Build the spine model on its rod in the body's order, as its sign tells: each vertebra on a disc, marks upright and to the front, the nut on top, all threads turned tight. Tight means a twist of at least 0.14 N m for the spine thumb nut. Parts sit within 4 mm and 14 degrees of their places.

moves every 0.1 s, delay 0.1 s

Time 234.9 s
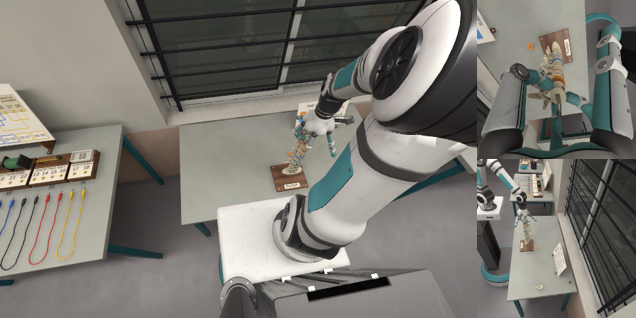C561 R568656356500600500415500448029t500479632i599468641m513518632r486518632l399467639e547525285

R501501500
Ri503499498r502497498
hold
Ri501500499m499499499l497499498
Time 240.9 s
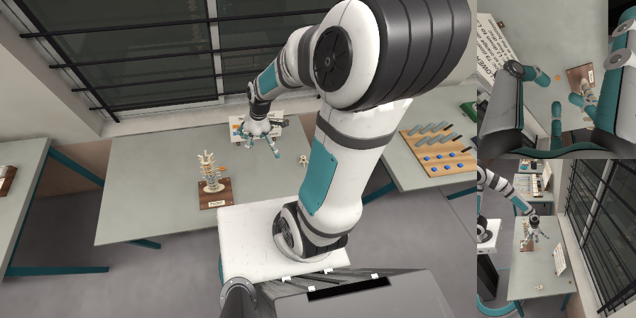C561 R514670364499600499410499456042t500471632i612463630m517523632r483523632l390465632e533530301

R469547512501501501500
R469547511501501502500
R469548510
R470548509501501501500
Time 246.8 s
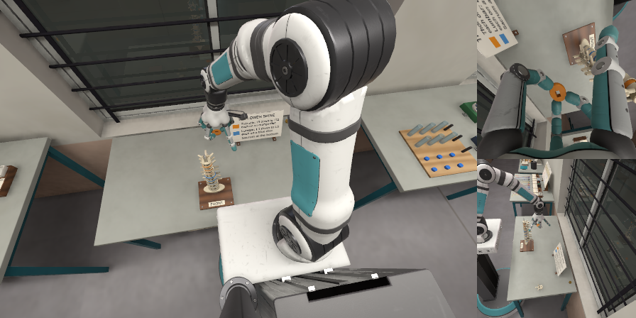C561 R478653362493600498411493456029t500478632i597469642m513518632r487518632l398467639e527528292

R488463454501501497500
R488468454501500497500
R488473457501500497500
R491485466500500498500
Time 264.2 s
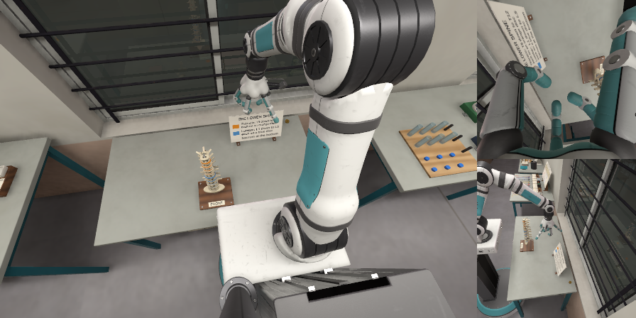C561 R514645388500600500413500451038t500473633i612464630m516522633r484521633l389464630e534531303

hold
Ri502499498
Rl498499498
hold
R501499498
Rl499500499
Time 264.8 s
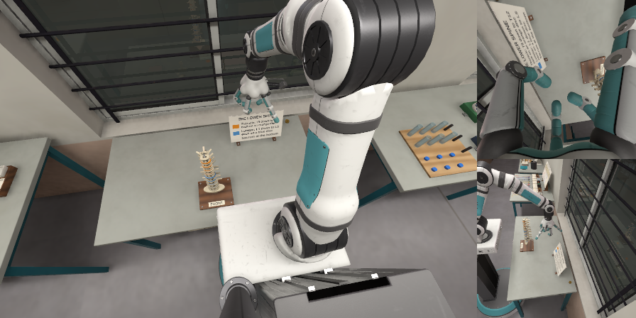C561 R514645388500600500413500451038t500473633i613463629m516522633r484521633l387463629e534531303

hold
hold
R501501499
R501506499e500507501
R501513499e500515501
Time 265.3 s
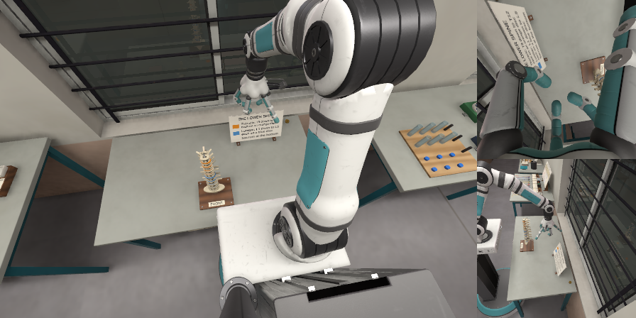C561 R514646388500600500413500451038t500473633i613463629m516522633r484521633l389464631e534532303

R501520499e500520502
R501524499e499522503
R501524499e499522503
R501521499e500521501
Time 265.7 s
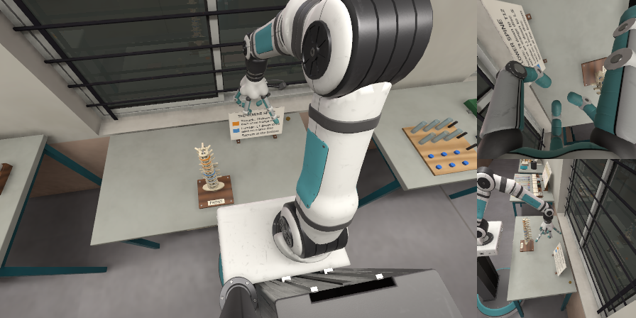C561 R514647388500600500413500451038t500473633i613463629m516522633r484521633l389464631e534532304

R501518499e500520500
R502517499e500520500
R502519499e500520501
R501519499e500520501
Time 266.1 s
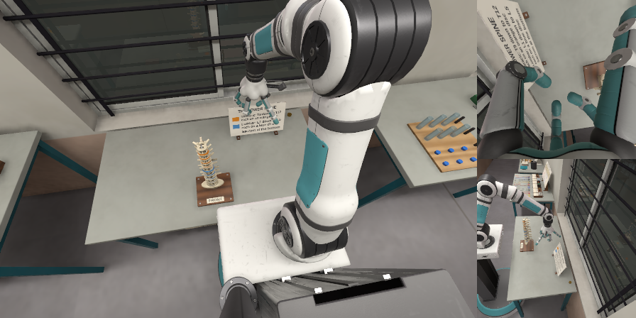C561 R514647388500600500413500451038t500473633i613463629m516522633r484521633l389464631e534532304

R501518499e500520501
R501517499e500520500
R501516499e500520500
R501512499e500518498
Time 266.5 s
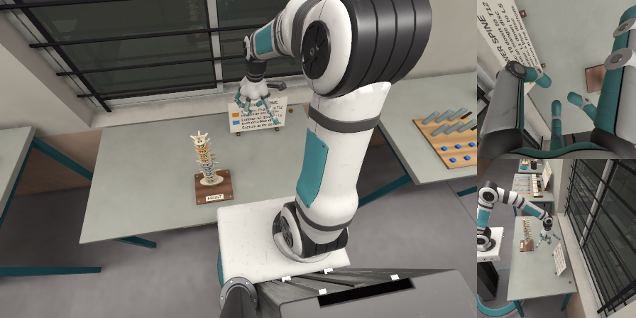C561 R514647388500600500413500451038t500473633i613463629m516522633r484521633l389464631e534532303

Re501511499
hold
hold
hold
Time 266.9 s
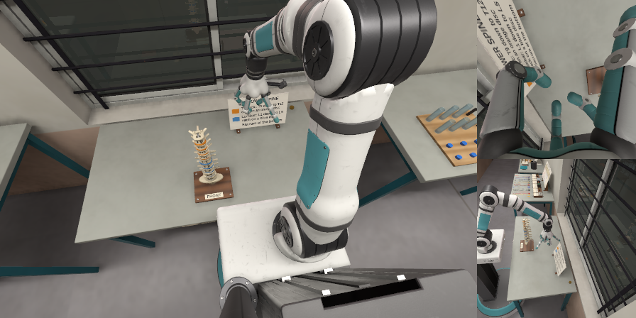C561 R514645388500600500413500451038t500473633i613463629m516522633r484521633l389464631e534531303

hold
R512501508
R524504518499500501500
R534508526
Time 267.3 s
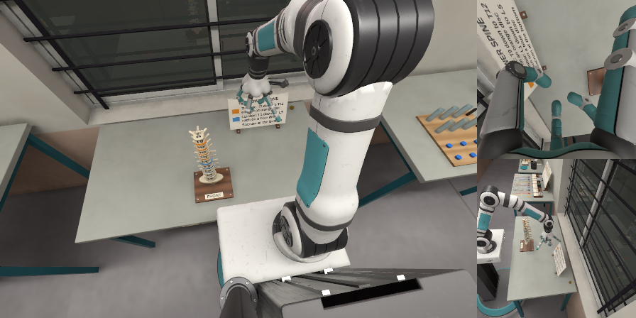C561 R519646392499600499413499451038t500473633i613463629m516522633r484521633l389464631e536532306

R541510532499499502500
R545512535499499502500
R547515536499500502500
R547516537500499502500
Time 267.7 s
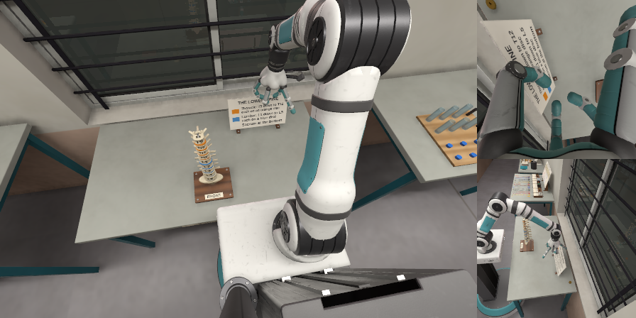C561 R538652407496600497413495451038t500473633i613463629m516522633r484521633l389464631e541540320

R548517537500499502500
R547518537499499503500
R546519537
R545520537499499502500
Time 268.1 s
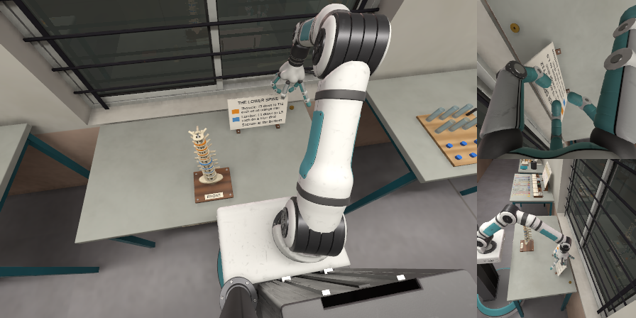C561 R558660424492600495414491449038t500473633i613463629m516522633r484521633l389464631e551555335

R544521535
R539521532500500501500
R533520529
R527525526
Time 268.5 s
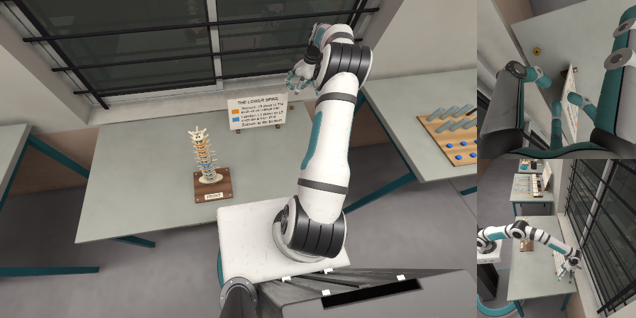C561 R575670439490599493415488449038t500473633i613463629m516522633r484521633l389464631e560577348

R519536525503501497500
R509545520504501494500
R496549511505502493500
R488546503505502493500
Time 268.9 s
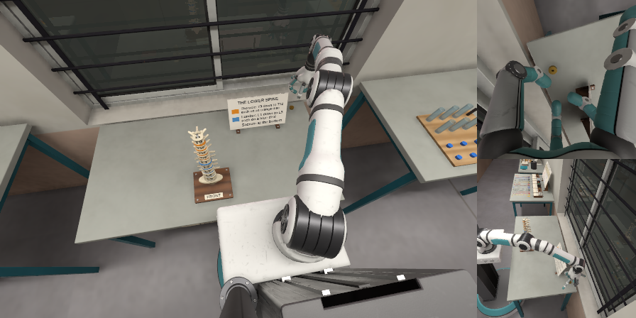C561 R580689447496600497413495450038t500473633i613463629m516522633r484521633l389464631e561596353

R490536500
R496525499
R500511499
R499502499
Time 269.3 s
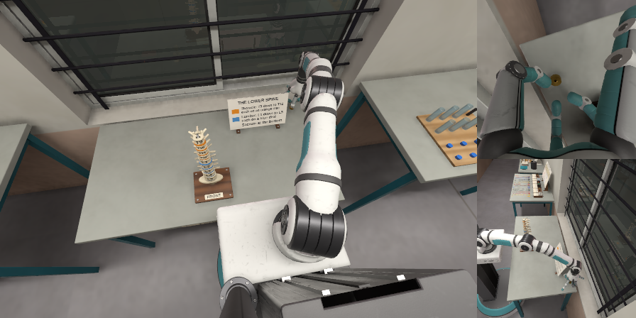C561 R578701447500600499413500451038t500473633i613463629m516522633r484521633l389464631e559600355

hold
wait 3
R500498499
hold
hold
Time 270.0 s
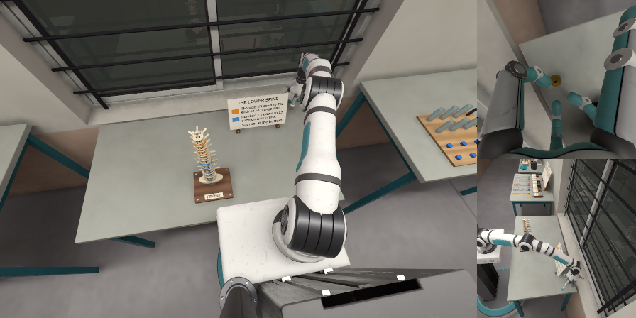C561 R577701447500600500413500451038t500473633i613463629m516522633r484521633l389464631e559600355

hold
R498507499
R497515499501501500500
R497520500
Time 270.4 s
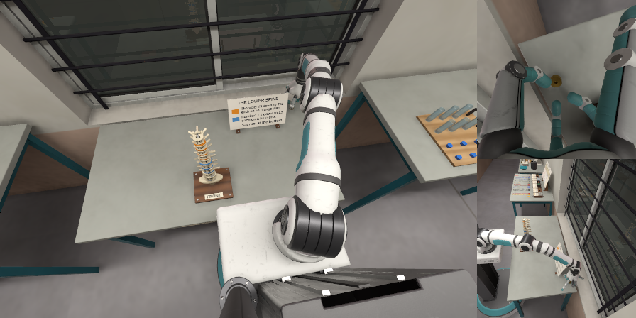C561 R577704448500600500413500451038t500473633i613463629m516522633r484521633l389464631e559602355

R498520500
R499518499
R500513499
R500506499
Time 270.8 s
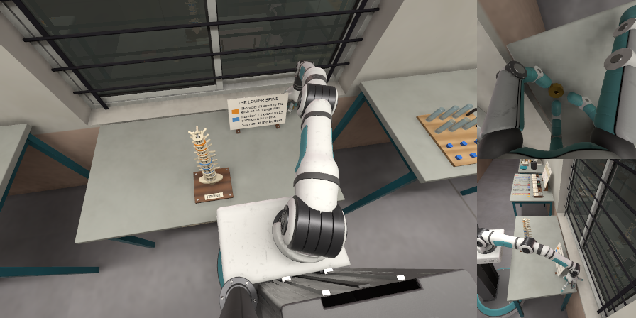C561 R576712448500600500413500452038t500473633i613463629m516522633r484521633l389464631e559608356

hold
hold
R500499499t500502500m499499500r501499500
Rt500505500m497496500r503496500
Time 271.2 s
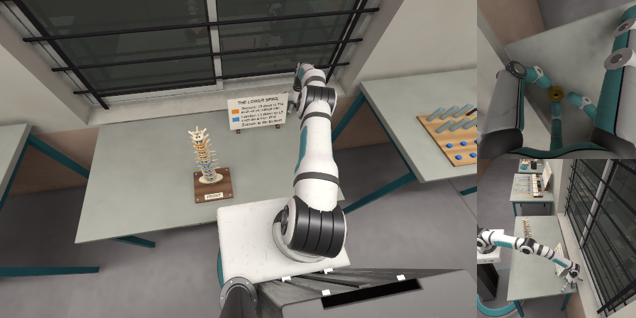C561 R576713448500600500413500452037t500474633i613463629m516521633r484521633l389464631e559609356

Rt500508500m495493500r505493500
Rt500510500m493491500r506491500
Rt500501499i499500501m499499499r501499499l499500499
Rt500502498i496501504m498498498r502498498l502501502
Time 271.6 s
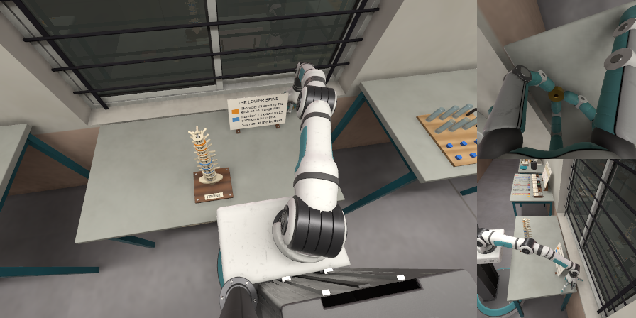C561 R576713448500600500413500452022t500481633i613463629m511515633r489515633l389464631e559609356

Ri493502506l505501504
Rt500504498i493503506r502497498l506502505
Rt500503499i494502505m498498499l505502504
Ri494502505r502498499l506502504
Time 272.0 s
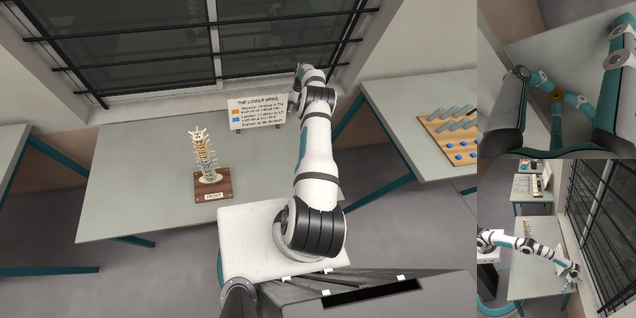C561 R576713448500600500413500452021t500482632i607465634m511515632r489515632l395466636e559609356

Ri494502505l505502504
R500497499i495502504l505501504
R500486499i496501503l505501503
R500473499l501500500
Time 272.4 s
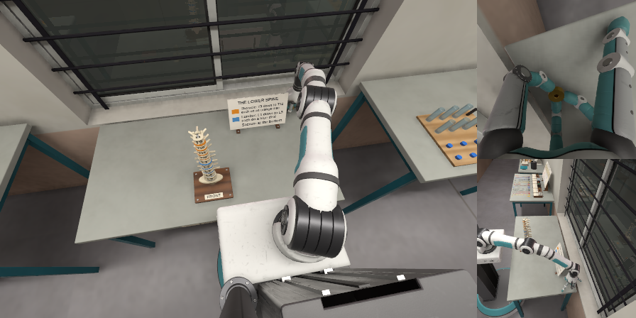C561 R576710448500600500413500452021t500482632i602467639m511515632r489515633l401468640e559607355

R500458498500499501500
R500448497498497502500l501501500
R501442496497493505500l504501502
R500441493495489507500l505502503
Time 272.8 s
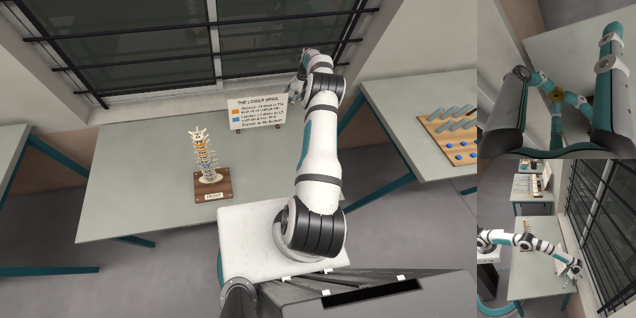C561 R576690447496600498415496447021t500482632i600467640m511515632r489515633l403469641e559593354

R493442485495486507500
R484447477495484506500
R476454469496484504500
R471462465498484502500
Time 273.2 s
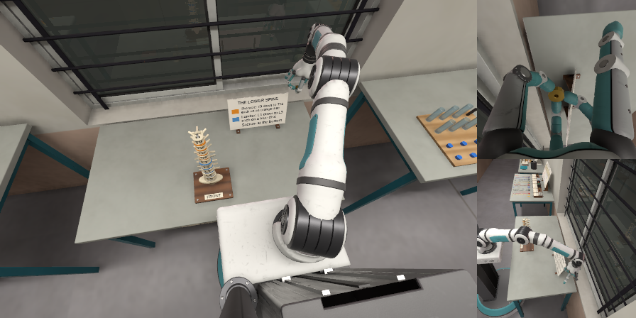C561 R570667438490599490430485430021t500482632i600467640m511515632r489515633l406470643e557576348

R467466462499484501500
R465468460499485500500
R464469459500485499500
R464470459501485499500
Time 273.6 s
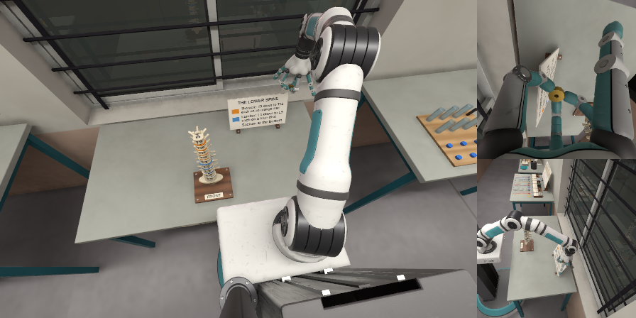C561 R555653421492599488448485416021t500482632i600467640m511515632r489515633l406470643e549553334

R463471459501485500500
R463473459501485500500
R463474459501485499500
R462474458501485499500
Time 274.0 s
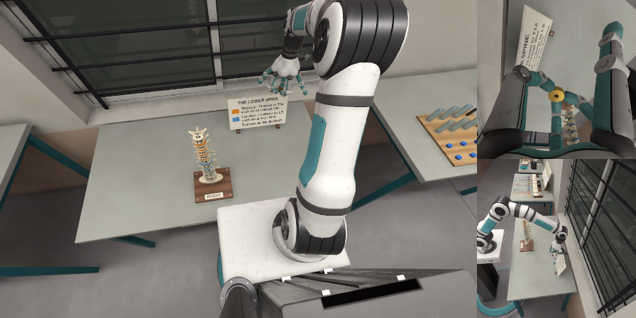C561 R539641403496599489469488406021t500482632i600467640m511515632r489515633l406470643e542538317

R462474458501486500500
R462474458502486500500
R463474459502485500500
R463475459501485500500
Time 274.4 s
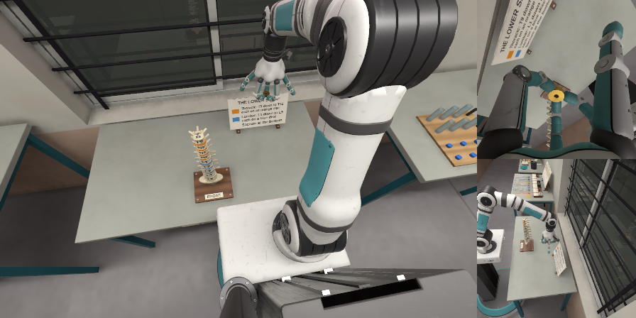C561 R522630385500600492491492401021t500482632i600467640m511515632r489515633l406470643e538529297

R463475458501486501500
R462475458502486501500
R462475458502485501500
R462475459501485501500
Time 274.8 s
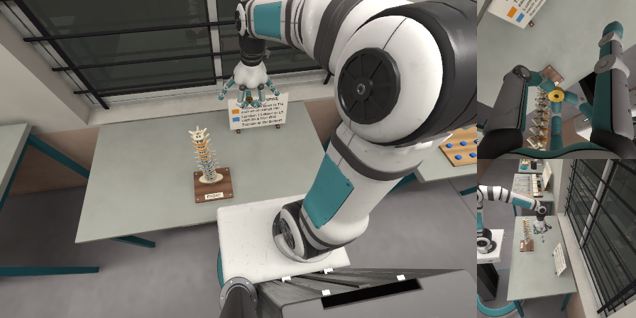C561 R505619367501600495513495401021t500482632i600467640m511515632r489515633l406470643e539525279

R462476459501486501500
R462477459501486501500m499497498
R462477459501485501500
R461478459501485501500
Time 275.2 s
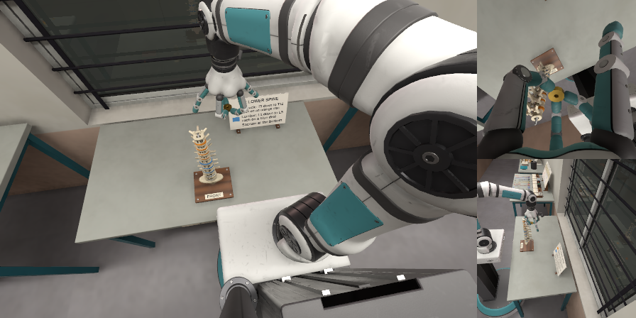C561 R489609349501600498535498406021t500482632i600467640m511515632r489515632l406470643e543524268

R461481461501486502500
R464485464501487502500
R472494472500490501500
R481501482499493501500
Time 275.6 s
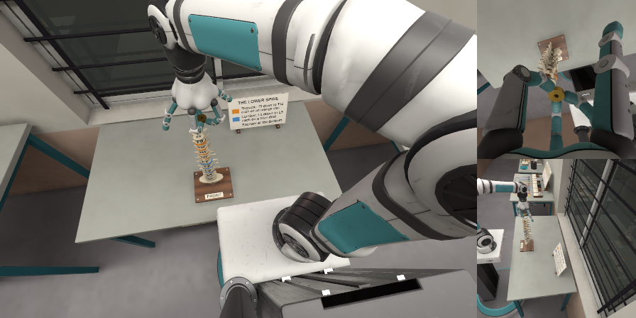C561 R473604334500600501552500415021t500482632i600467640m512515632r489515632l406470643e547524265

R491503492499496501500
R498501497
hold
hold
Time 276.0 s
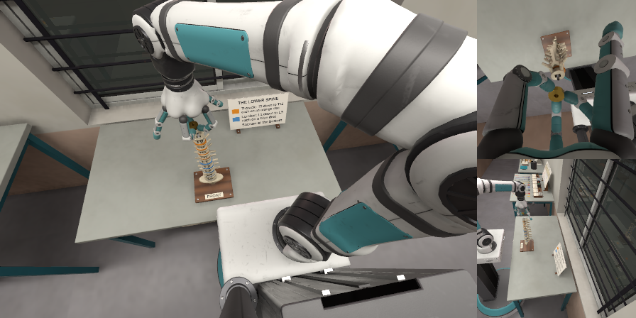C561 R471605331500600500555500417021t500482632i600467640m512515632r489515632l406470643e547524266

hold
hold
R501500501
R502500502
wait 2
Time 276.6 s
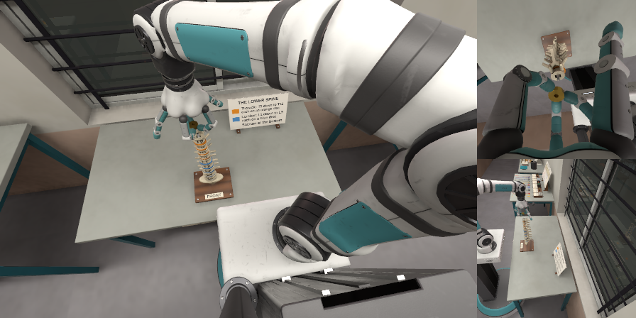C561 R471605332500600500555500417021t500482632i600467640m512515632r489515632l406470643e547524266

hold
R502507499
R503515500501500500500
R503517500m498499499r502497498
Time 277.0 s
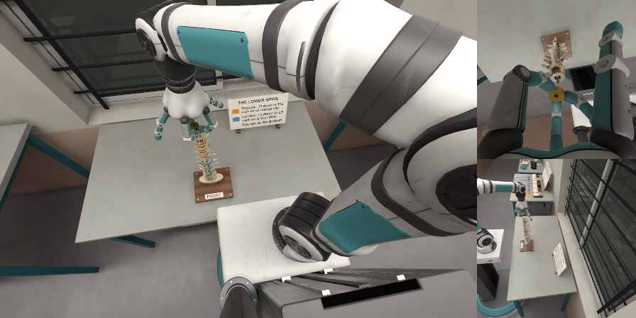C561 R471608332500600500555500417021t500482632i600467640m512515632r489515632l406470643e546524266

R502514500
R502510500
R502507500
R501504500
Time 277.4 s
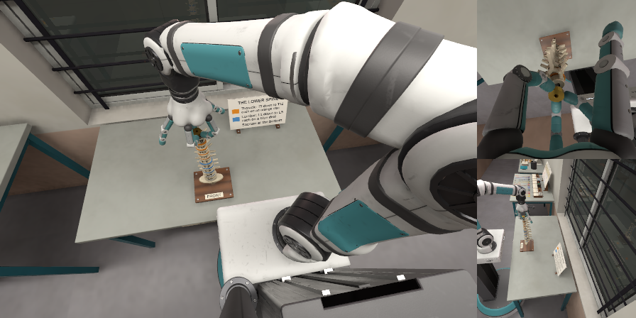C561 R472614332500600500555500417021t500482632i600467640m511515632r489515632l406470643e546524267

hold
hold
hold
R501502499t500506496i503499498m497495497r504495496l498499499
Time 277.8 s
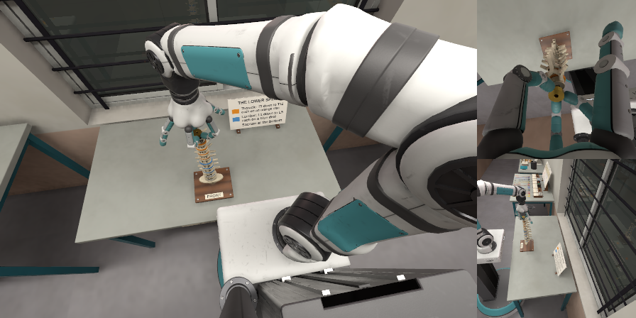C561 R472614332500600501555501417021t500482632i600467640m511515632r489515632l406470643e545524267

R501505499500502500500t500511492m494491493r507491492
R501504500500513500500t500514489i501500499m492489491r508488490l501500500
R501501500500525500500r508489491l503501501
R501500499500538500500i498501501l504501502
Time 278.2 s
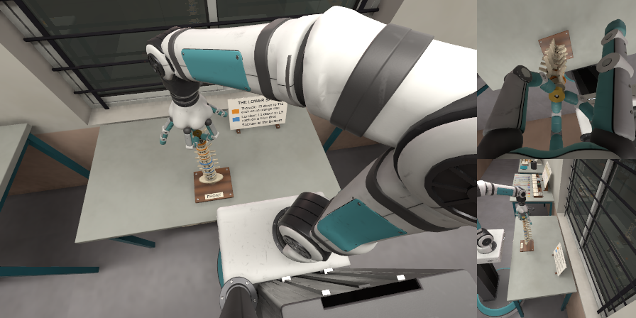C561 R472616332500600501538501408019t500483631i601467639m511514632r490514631l407470643e545524267

R501500499500547500500t500513491i496501503m491490492l503501502
R501500499500550500500i495502503l503501502
R501500499500551500500r507490492
R501500499500551500500i499500501
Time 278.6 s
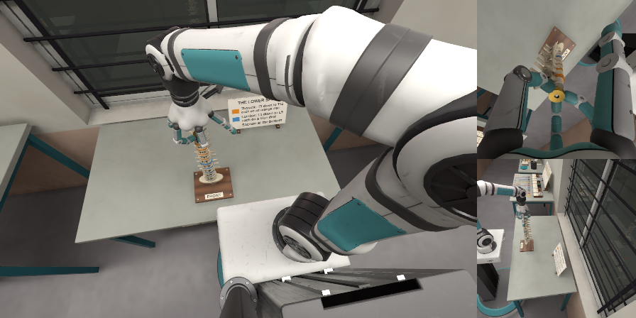C561 R472616332500600500466501406018t500483631i596469642m511513632r490513631l410471645e545524267

R501500499500551500500i497501501
R501500499500551500500
R501500499500551500500t500513491i499500500r507491493
R501500499500551500500i497501501
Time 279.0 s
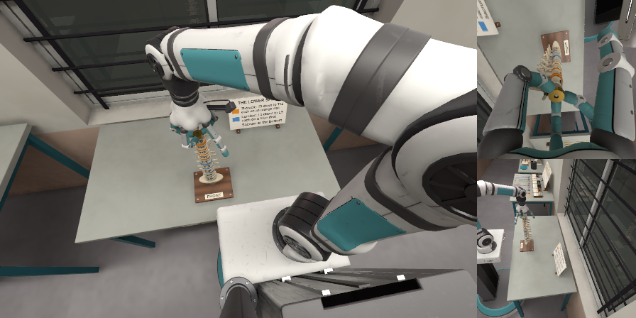C561 R472616332501600500410501457018t500483631i594470643m511514632r489513631l410471645e545524267

R501500499500551500500i496501502m492491493
R501500499500551500500
R501500499500551500500
R501500499500552500500t500512491i498501501
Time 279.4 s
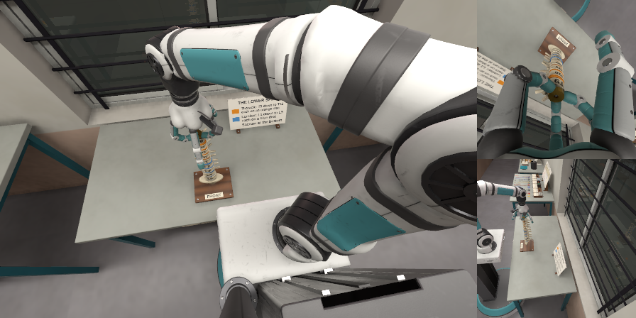C561 R472616332501600500405501533018t500483631i590471645m510514632r489513632l410471645e545524267

R501500500500552500500
R501500500500551500500m493491493
R501500499500551501500
R501500499500551501500
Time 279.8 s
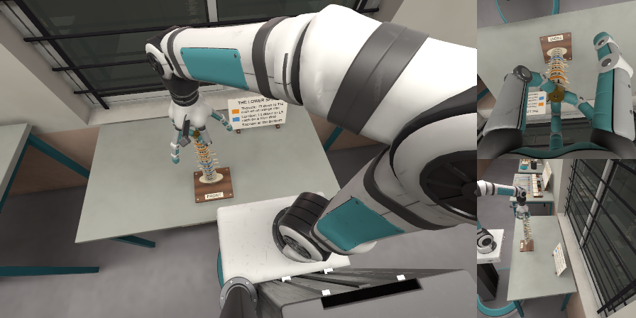C561 R472616332500600500456500590019t500483631i589471645m510514632r489513632l410471645e545524267

R501500499500551500500
R501500499500551500500
R501500499500551500500
R501500499500551500500
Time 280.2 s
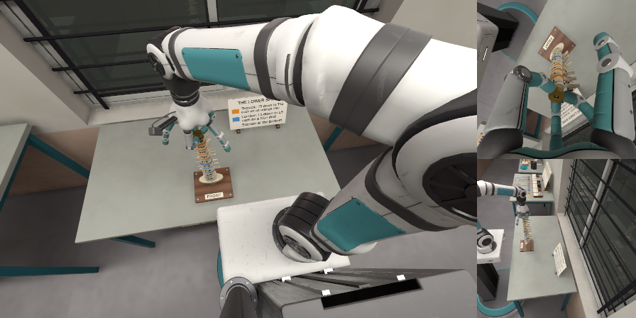C561 R471616332500600500532500595019t500483631i589471645m510514632r489514632l410471645e545524267

R501500499500551500500
R501500499500551500500
R501500499500551500500
R501500499500551500500
